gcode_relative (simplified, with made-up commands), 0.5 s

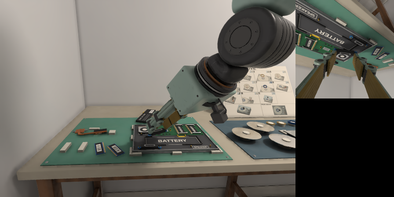R 708 -400 81, 35 -61 -71, 88 47 2, 53. Base. Camera 781 57 288, -7 -97 -25, -100 6 1

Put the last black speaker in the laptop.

G91 G1 X-112.3 Y29.9 Z-2.2 A0.0 B0.0 C-22.2 S43.9
